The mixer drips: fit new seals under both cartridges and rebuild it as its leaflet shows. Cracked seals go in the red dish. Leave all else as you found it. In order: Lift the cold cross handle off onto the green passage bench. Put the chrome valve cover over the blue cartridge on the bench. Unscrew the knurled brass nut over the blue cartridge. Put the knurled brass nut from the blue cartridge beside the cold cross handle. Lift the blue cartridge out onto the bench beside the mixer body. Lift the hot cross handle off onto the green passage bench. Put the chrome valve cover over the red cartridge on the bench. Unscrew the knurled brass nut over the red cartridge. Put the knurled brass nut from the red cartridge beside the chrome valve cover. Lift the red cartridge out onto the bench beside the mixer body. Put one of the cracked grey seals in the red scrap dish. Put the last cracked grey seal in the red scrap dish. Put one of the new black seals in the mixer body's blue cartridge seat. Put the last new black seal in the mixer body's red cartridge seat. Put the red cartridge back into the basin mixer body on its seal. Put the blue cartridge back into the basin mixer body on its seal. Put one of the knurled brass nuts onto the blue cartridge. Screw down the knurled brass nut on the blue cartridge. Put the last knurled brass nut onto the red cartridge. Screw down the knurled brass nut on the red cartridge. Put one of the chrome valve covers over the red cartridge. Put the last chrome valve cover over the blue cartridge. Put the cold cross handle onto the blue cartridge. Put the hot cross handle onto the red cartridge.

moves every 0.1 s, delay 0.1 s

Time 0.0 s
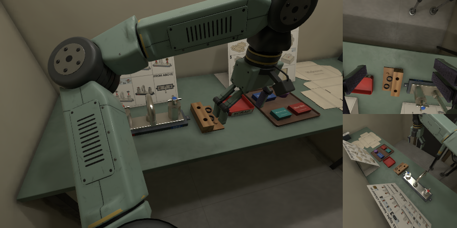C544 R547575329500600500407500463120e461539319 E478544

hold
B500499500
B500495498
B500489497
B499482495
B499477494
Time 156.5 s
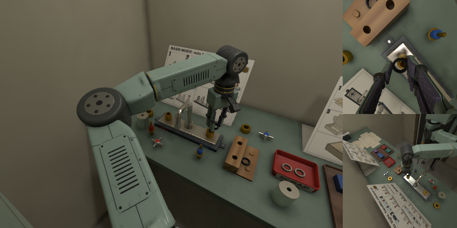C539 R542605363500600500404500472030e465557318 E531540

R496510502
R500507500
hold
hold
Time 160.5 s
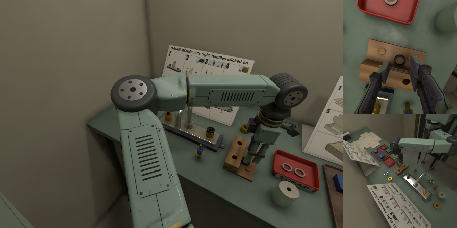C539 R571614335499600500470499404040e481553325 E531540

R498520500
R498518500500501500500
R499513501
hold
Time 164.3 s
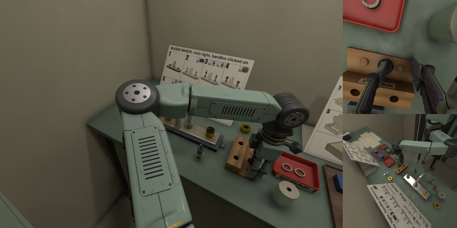C539 R573623327500600499470500405048e482556326 E531540

R502493500
R501487500500499500491
R501484502500492500500
R501485504500484500500
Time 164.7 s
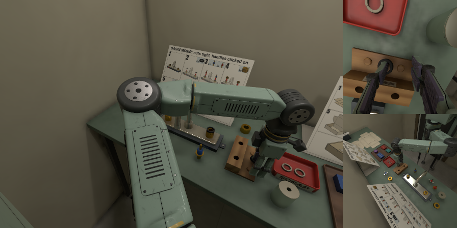C539 R574619328500600500471500404046e483555326 E531540

R501487506500480500500
R502490507500480500500
R502493508500480500500
R502496508500480500500
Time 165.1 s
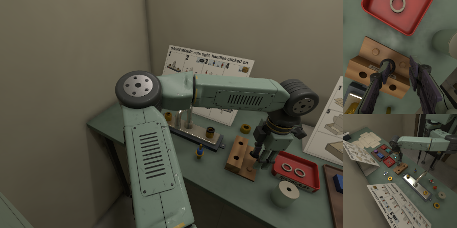C539 R574614330500600500499500400039e484550325 E531540

R502498509500480500500e503508504
R502499508500480500500e503513506
R502501507500480500500e503506503
R502500506500481500500e502498500
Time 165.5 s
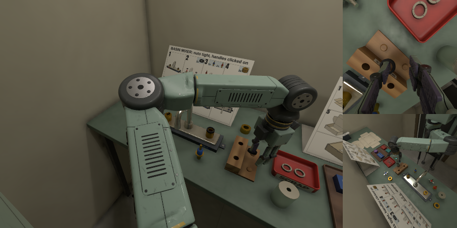C539 R575614333500600500528500404039e485552325 E531540

R501500503500488500500
R500500501
hold
hold
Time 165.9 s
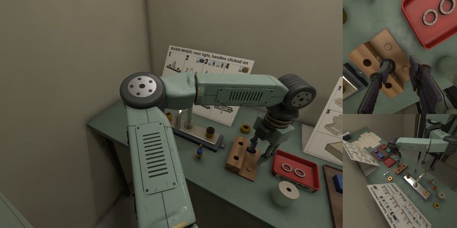C539 R576614335500600500541500409039e486552326 E531540

R488500506500500500487
R477500512500500500477
R472501514
R476502512
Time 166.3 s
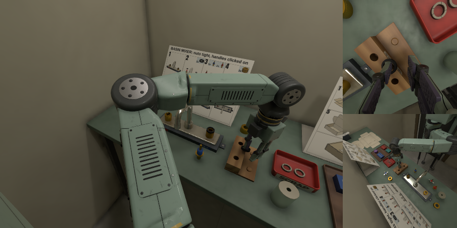C539 R570614338500600500541500409028e482552324 E531540

R486502508
R495500503
R500500500
R500500500500500500484
hold
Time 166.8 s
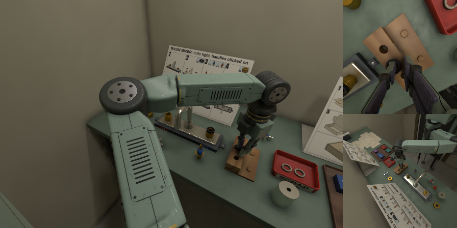C539 R564614340500600500541500409016e476553322 E531540

hold
hold
hold
hold
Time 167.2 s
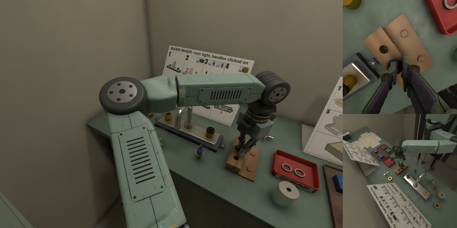C539 R564614341500600500541500409009e476553322 E531540

hold
hold
R500500500500500500515
R500500500500500500510
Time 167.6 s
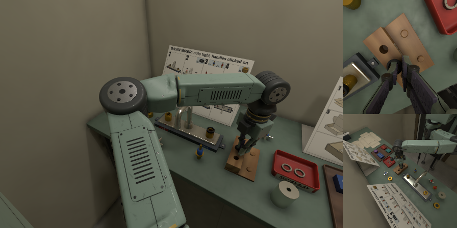C539 R564614341500600500541500409008e476553322 E531540

hold
hold
hold
hold
R500496500
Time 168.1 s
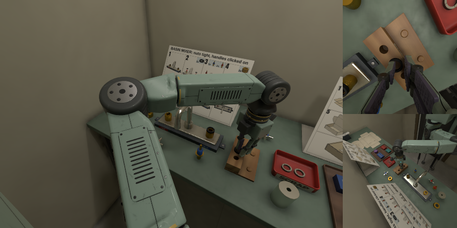C539 R564614341500600500541500409018e476553322 E531540

R500492500500500500525
R499492502
R497494504
R496497505
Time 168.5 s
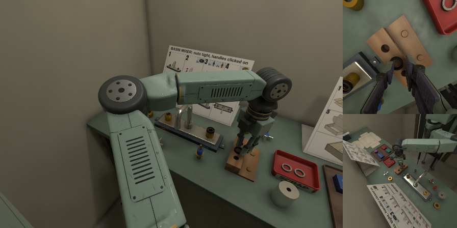C539 R564612341500600500541500409027e476552322 E531540

R496499504
hold
hold
hold
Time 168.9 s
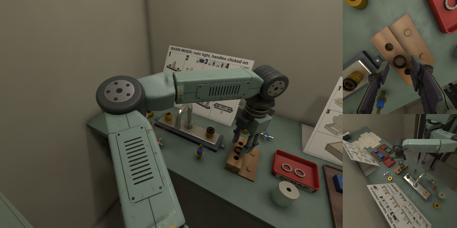C539 R563611342500600500541500409043e475552322 E531540

R500505500
R500510500
R500512500
R500510500
hold
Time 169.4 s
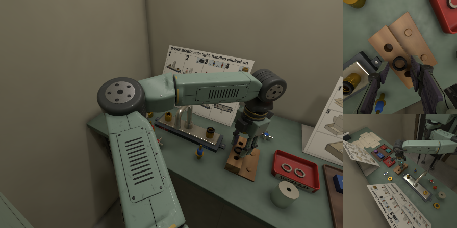C539 R563614342500600499541499409043e475553322 E531540

R500502500
hold
R500500500500500500477
hold
hold
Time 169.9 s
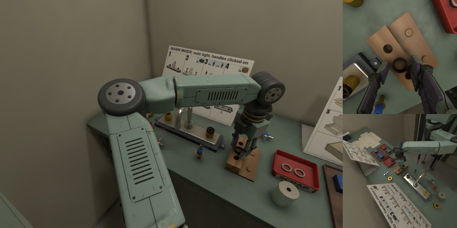C539 R563616342500600500541500409043e475554322 E531540

hold
hold
hold
hold
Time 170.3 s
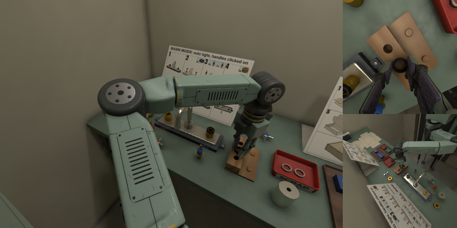C539 R563616342500600500541500409030e475554322 E531540

hold
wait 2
R500495500
R499488501500501500500
R495480504501506500500
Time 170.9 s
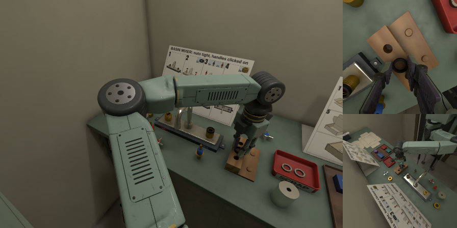C539 R563615342500600500541500409029e475554322 E531540

R488474509500511500500
R478470516500517501500
R471469521500522500500
R466468525500524500500
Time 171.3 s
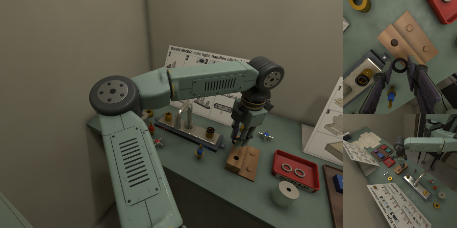C539 R558605346500600500527500404029e472551320 E531540

R463467526500525500500
R462466527500526501500
R464467526500525501500
R464467527500525501500
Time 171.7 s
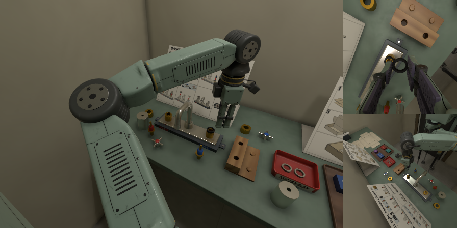C539 R543591356501600500492500400029e465551316 E531540

R466470525500524501500
R469476523501521501500e497488492
R472484520501518501500e497486491
R470490522501518500500e496494494
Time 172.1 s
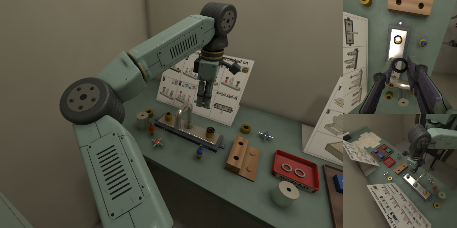C539 R529578367500600500459500409030e463548313 E531540

R465494525500520500500
R460503529500522500500
R459512529500525501500e494506499
R466528525501526501500e490509497
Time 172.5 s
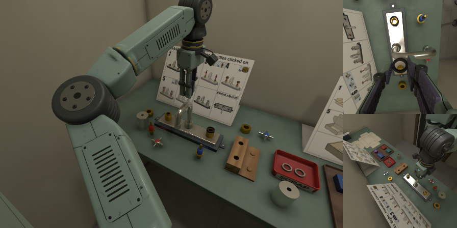C539 R515576377501600499435500424030e461548312 E531540

R473541520501526500500e488516498
R478549516501525500500
R481549514501524500500
R486542510501521500500
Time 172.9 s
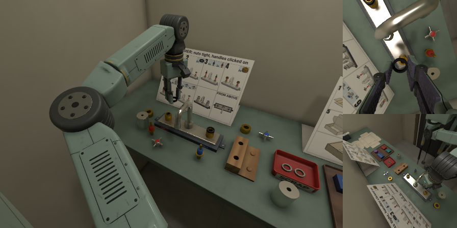C539 R502591386500600500412500452029e457554312 E531540

R490534507500516500500
R495525504500510500500
R498517502500505500500
R500509500
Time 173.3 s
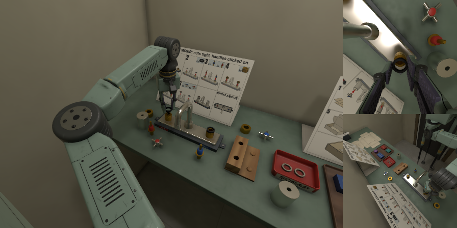C539 R498606389501600500403500475029e454563312 E531540

hold
hold
hold
R500502500
R500505500
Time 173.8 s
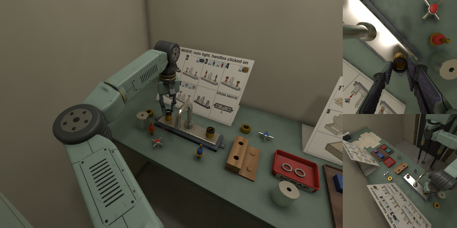C539 R498608389501600500403500476029e454564312 E531540

R500507500
R500506500
R500504500
hold
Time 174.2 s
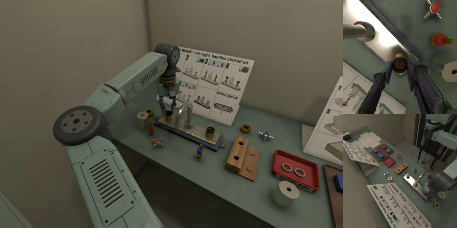C539 R498610389501600500403500476029e453565312 E531540

hold
R500500500500500500515
R500500500500500500510
hold
hold
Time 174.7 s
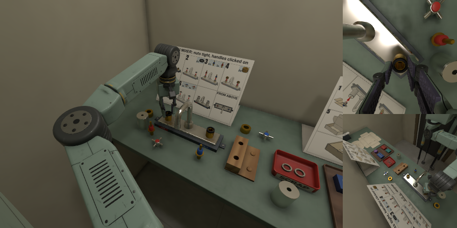C539 R498610389501600500403501476034e453565312 E531540

hold
hold
R500496500
R500490500500500500497
R498483498
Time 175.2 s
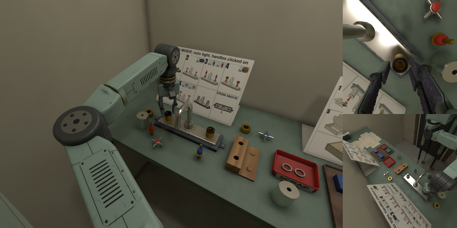C539 R498610389501600500403501476040e453565312 E531540

R494480495
R485482486e488481484
R477487478e479480474
R471492472
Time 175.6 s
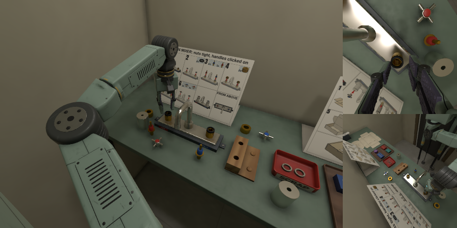C539 R495603387501600500403501476037e451560309 E531540

R469496470
R473501473
R479505480
R488508488
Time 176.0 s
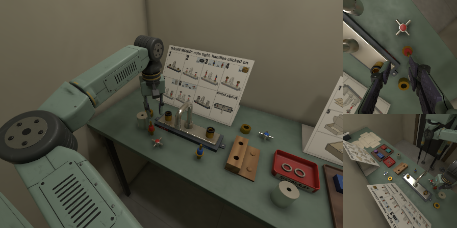C539 R483601375501600501403501476037e441557297 E531540

R494510495
hold
R500503500
hold
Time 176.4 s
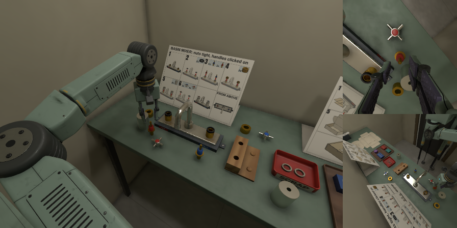C539 R480604372501600500403501476037e438559293 E531540

hold
R500504500
R500508500
R500514500
R500518500
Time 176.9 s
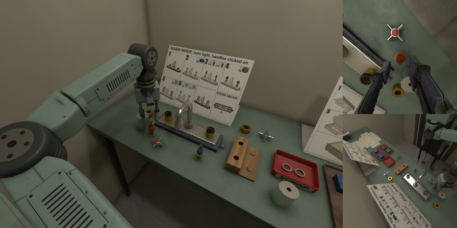C539 R480606372501600500403501476037e438560294 E531540

R500520500
R500520500
R500517500
R500511500
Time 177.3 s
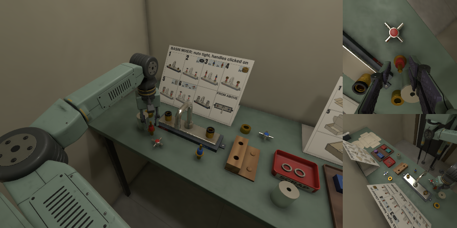C539 R480614372501600500403501476037e436564293 E531540

hold
hold
hold
R500500500500501501471
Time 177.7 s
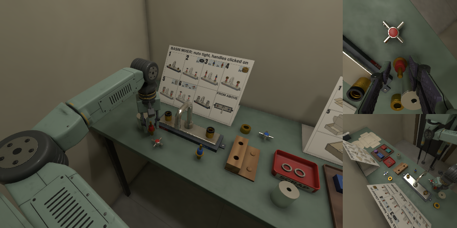C539 R480617372501600500403501476037e436565293 E531540

hold
R500500500500500500500
hold
hold
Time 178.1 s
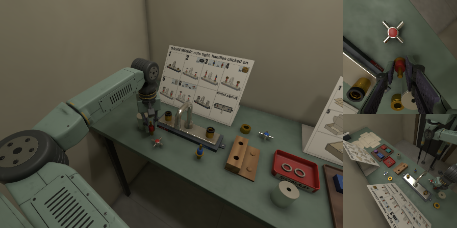C539 R480617372500600500403500476020e436565293 E531540

hold
hold
hold
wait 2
R500494500
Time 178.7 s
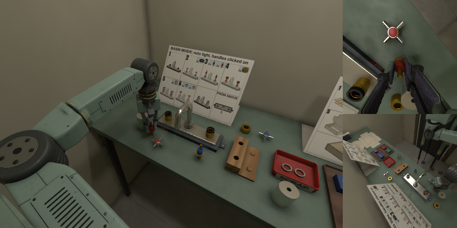C539 R480617372500600500403500476019e436565293 E531540

R501488501
R503478503
R507471507
R516468516
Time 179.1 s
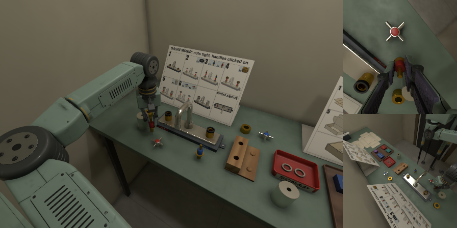C539 R481610373500600500403500476019e437563294 E531540

R525469524
R527473526
R526477525
R523485522
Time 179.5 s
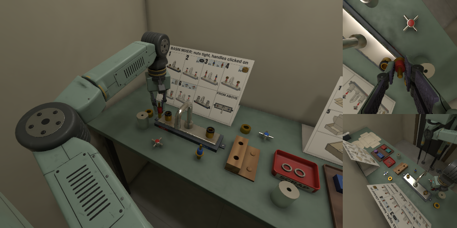C539 R490598382500600499403500476019e447556303 E531540

R522492521
R514501514
R506508506
R501508501
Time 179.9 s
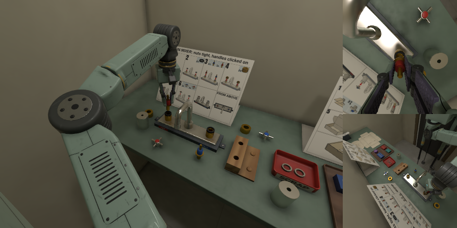C539 R498596389500600500403500476019e456554311 E531540

R500503500
hold
hold
R500503500
R500508500
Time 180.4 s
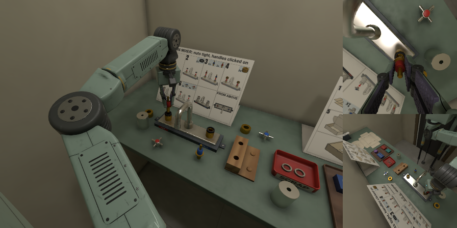C539 R498598389500600500403500476019e456555311 E531540

R500514500
R500517500
R500517500
R500514500
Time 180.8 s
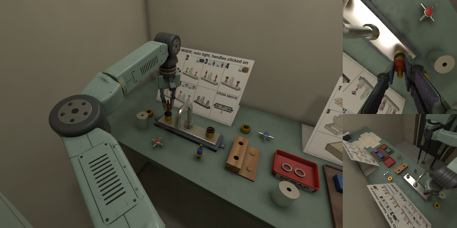C539 R498603389500600500403500476019e455558312 E531540

R500509499
R500506499
R500503500
hold
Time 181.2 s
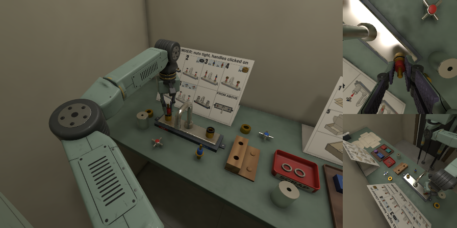C539 R498607389500600500403500476019e454560311 E531540

hold
R500501500500500500515
hold
hold
hold
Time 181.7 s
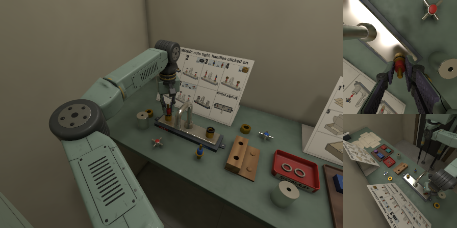C539 R498607389500600500403500476025e454560311 E531540

hold
hold
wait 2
R500495500
R500489500500500500503
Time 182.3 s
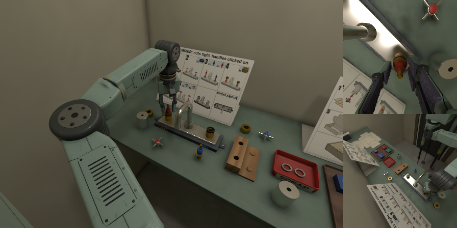C539 R498607389500600500403500476034e454560311 E531540

R500479500
R501472498
R505464492
R509458485
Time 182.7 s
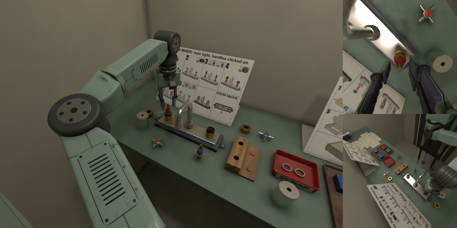C539 R498598389500600500403500476037e455557311 E531540

R513456479
R516458475
R520464469
R523473463
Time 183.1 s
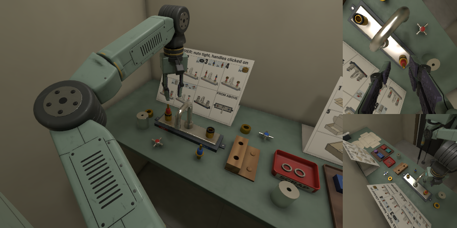C539 R504580380500600501403500476037e456548308 E531540

R526485457
R528495454
R527503456499500500500
R527511457e493496490
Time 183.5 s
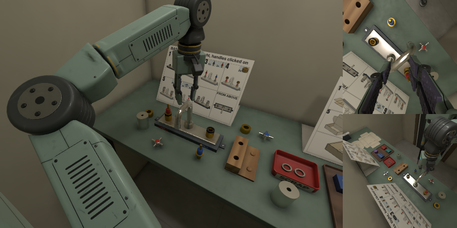C539 R515575362500600501403500476037e453542303 E531540

R522526465
R518539472
R513546479
R511545483
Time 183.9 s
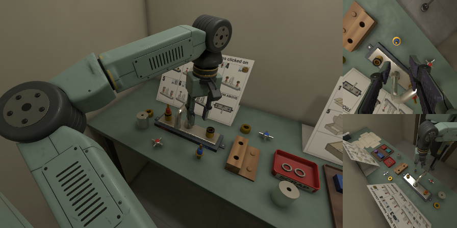C539 R523586348499600501403500476037e450543300 E531540

R509540486
R507532489
R505522492
R503514494
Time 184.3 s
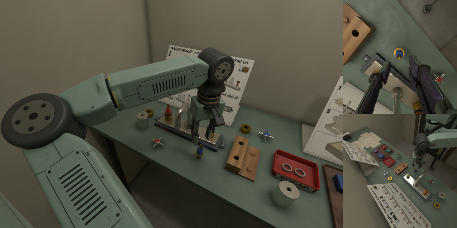C539 R527601343500600500403500476037e447550301 E531540

R501507497
hold
R500500500
hold
R500500500
R500504500
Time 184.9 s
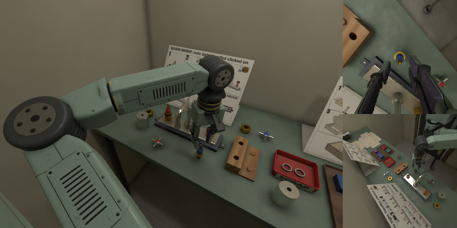C539 R527604341500600500403500476037e447552301 E531540

R500508500
R500514500e498503500
R500518500
R500520500
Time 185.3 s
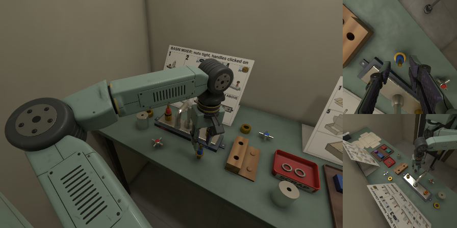C539 R527607341500600500403500476037e447553302 E531540

R500520500
R500516500
R500511500
R500505500
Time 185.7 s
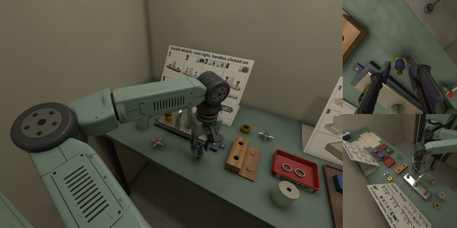C539 R527615341500600500403500476037e446556302 E531540

hold
hold
R500500500500500500471
hold
hold
